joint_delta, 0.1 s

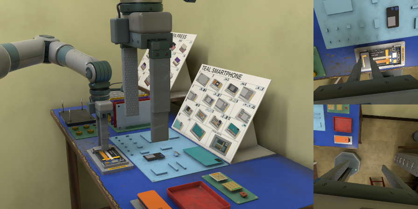R joints -11 123 35 127 -52 85 -131, 389 -349 1118, 0 0 -100, 0 -100 0, 128. L joints 94 62 -104 132 84 -81 75, 447 301 836, 0 0 -100, 8 -100 0, 30. Torso joints 628. Base. Camera 219 -871 1285, 33 91 -25, 94 -35 -2

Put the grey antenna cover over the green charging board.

L497499499498497502499498 B500500500
